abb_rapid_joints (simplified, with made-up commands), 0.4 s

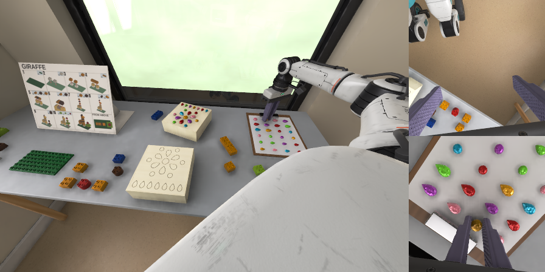R joints 57 82 -59 67 87 -86 -4, 386 -652 22, 0 0 -100, 23 97 0, 20. L joints 131 62 -94 111 -58 112 -125, 345 289 298, 0 0 -100, 0 100 0, 128. Torso joints 241. Base. Head -37 46. Camera 134 -49 472, 55 -42 -72, -61 -80 0
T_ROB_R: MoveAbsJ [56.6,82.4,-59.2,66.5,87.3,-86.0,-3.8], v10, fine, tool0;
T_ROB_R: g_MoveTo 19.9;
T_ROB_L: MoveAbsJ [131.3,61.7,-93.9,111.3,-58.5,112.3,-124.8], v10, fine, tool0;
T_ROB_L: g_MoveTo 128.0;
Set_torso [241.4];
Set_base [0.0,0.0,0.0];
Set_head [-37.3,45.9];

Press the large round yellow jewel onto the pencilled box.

T_ROB_R: MoveAbsJ [60.2,85.1,-55.7,79.0,86.8,-93.9,6.3], v200, fine, tool0;
T_ROB_R: g_MoveTo 0.0;
Set_head [-37.2,45.9];
